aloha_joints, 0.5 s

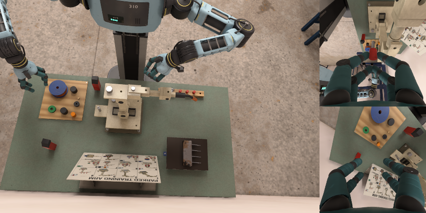R joints 77 99 -82 124 -89 70 79, 391 -378 352, 21 15 -97, -57 82 0, 45, tips 19 -31 131, 19 30 131, -19 30 131, -19 -30 131. L joints 72 74 -59 135 -67 73 61, 339 123 464, 0 -57 -82, 100 0 0, 12, tips 19 15 130, 19 -13 130, -19 -6 130, -19 5 130. Torso joints 830. Base. Camera 797 96 1325, -33 9 -94, -5 99 11
[1.264, 1.289, -1.031, 2.365, -1.165, 1.271, 1.057, 0.11, 0.019, 0.015, 0.130, 0.019, -0.013, 0.130, -0.019, -0.006, 0.130, -0.019, 0.005, 0.130, 1.340, 1.729, -1.439, 2.157, -1.547, 1.214, 1.380, 0.40, 0.019, -0.031, 0.131, 0.019, 0.030, 0.131, -0.019, 0.030, 0.131, -0.019, -0.030, 0.131, 0.830, 0.000, 0.000, 0.000]

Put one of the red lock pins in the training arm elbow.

[1.423, 0.742, -1.160, 2.060, -1.368, 1.300, 1.310, 0.00, 0.019, 0.003, 0.125, 0.019, 0.006, 0.121, -0.019, 0.015, 0.119, -0.019, -0.017, 0.118, 1.340, 1.733, -1.440, 2.161, -1.546, 1.212, 1.379, 0.40, 0.019, -0.030, 0.131, 0.019, 0.031, 0.131, -0.019, 0.031, 0.131, -0.019, -0.031, 0.131, 0.830, 0.000, 0.000, 0.000]
